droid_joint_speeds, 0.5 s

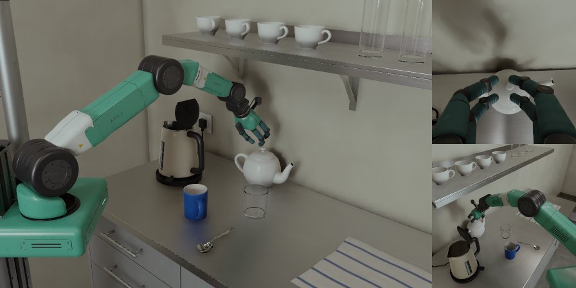R joints -44 59 57 0 26 90, 630 551 184, 44 43 -79, 70 -72 0, 17, tips 18 -16 147, 18 16 147, -18 18 147, -18 -18 147. Torso joints 931. Camera 440 -973 736, 2 94 -35, 100 -2 1

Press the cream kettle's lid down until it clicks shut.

[-0.15, -0.50, 0.69, 0.02, -0.10, -0.03, 1.00, 0.000, 0.020, 0.000, 0.000, -0.020, 0.000, 0.000, -0.016, 0.000, 0.000, 0.019, 0.000, 0.000]
